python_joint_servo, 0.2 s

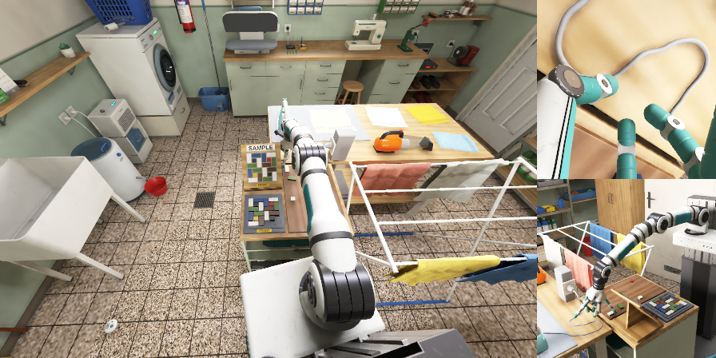R joints 10 78 38 -10 49 105, 844 -172 60, 24 -18 -96, -35 -93 9, 35, tips 0 -25 147, 113 -37 129, 14 21 147, -15 20 147, -113 -37 129. Torso joints 805. Base. Camera 18 168 885, 61 -15 -78, -24 -97 0
arm.servo_j([0.175, 1.366, 0.661, -0.178, 0.852, 1.838])
arm.gripper.move(0.035)
arm.move_thumb(0.000, -0.025, 0.147)
arm.move_index(0.113, -0.037, 0.129)
arm.move_middle(0.014, 0.021, 0.147)
arm.move_ring(-0.015, 0.020, 0.147)
arm.move_little(-0.113, -0.037, 0.129)
torso.move(0.805)
base.move(0.000, 0.000, 0.000)

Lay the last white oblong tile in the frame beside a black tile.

arm.servo_j([0.175, 1.402, 0.622, -0.177, 0.857, 1.835])
arm.move_thumb(0.000, -0.025, 0.146)
arm.move_ring(-0.015, 0.021, 0.147)
